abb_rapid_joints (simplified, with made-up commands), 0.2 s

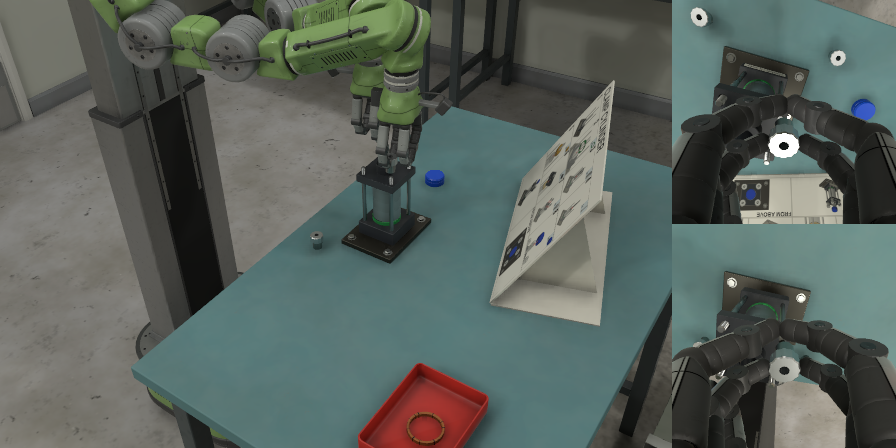R joints -18 34 40 35 125 141 -141, 620 -27 216, -2 -1 -100, 24 -97 0, 0, tips 19 -9 143, 18 4 141, -18 18 146, -18 -18 146. L joints -21 3 65 49 108 161 53, 522 34 216, 0 1 -100, -24 97 1, 0, tips 18 8 143, 18 -4 142, -18 -18 146, -18 19 146. Torso joints 831. Base. Camera 1224 -984 935, -49 62 -61, 81 59 -5
T_ROB_R: MoveAbsJ [-17.8,33.8,40.4,34.6,125.1,141.1,-141.0], v10, fine, tool0;
T_ROB_R: g_MoveTo 0.0;
T_ROB_R: Set_thumb [18.5,-8.9,142.6];
T_ROB_R: Set_index [18.4,4.2,140.9];
T_ROB_R: Set_middle [-18.4,18.2,145.7];
T_ROB_R: Set_ring [-18.4,-18.4,145.6];
T_ROB_L: MoveAbsJ [-20.8,3.4,65.2,48.6,107.9,161.1,53.1], v10, fine, tool0;
T_ROB_L: g_MoveTo 0.0;
T_ROB_L: Set_thumb [18.2,7.6,142.9];
T_ROB_L: Set_index [18.4,-4.4,141.8];
T_ROB_L: Set_middle [-18.4,-18.0,146.2];
T_ROB_L: Set_ring [-18.4,18.6,146.2];
Set_torso [831.5];
Set_base [0.0,0.0,0.0];

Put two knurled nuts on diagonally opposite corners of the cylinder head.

T_ROB_R: MoveAbsJ [-18.0,33.3,38.4,36.5,127.1,138.5,-138.9], v60, fine, tool0;
T_ROB_R: Set_thumb [18.5,-7.0,141.0];
T_ROB_R: Set_index [18.4,1.0,139.2];
T_ROB_R: Set_middle [-18.4,1.3,138.8];
T_ROB_R: Set_ring [-18.4,-1.5,138.6];
T_ROB_L: MoveAbsJ [-21.0,3.7,61.8,51.8,109.6,159.4,54.9], v80, fine, tool0;
T_ROB_L: Set_thumb [18.2,3.2,140.5];
T_ROB_L: Set_index [18.4,1.6,139.0];
T_ROB_L: Set_middle [-18.4,2.3,137.7];
T_ROB_L: Set_ring [-18.4,-0.9,138.4];
Set_base [-0.1,0.0,0.0];
